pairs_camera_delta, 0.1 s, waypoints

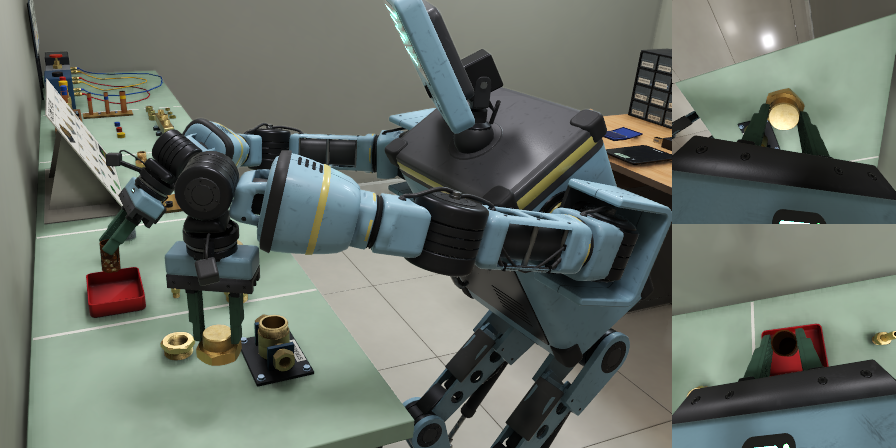R -421 35 1228, -62 79 2, -43 -36 82, 33. L -159 144 888, -1 92 39, -99 -6 10, 40. Base. Camera 655, 2 -92 -40

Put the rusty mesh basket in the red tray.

R: position x=-1 y=+15 z=+7 rotation rx=+0.1 ry=+0.1 rz=+0.0 grip=-8 | L: position x=+0 y=-1 z=+0 rotation rx=-0.2 ry=+0.6 rz=+0.3 grip=-12 | base forward=+0 left=+0 turn_left=+0.0
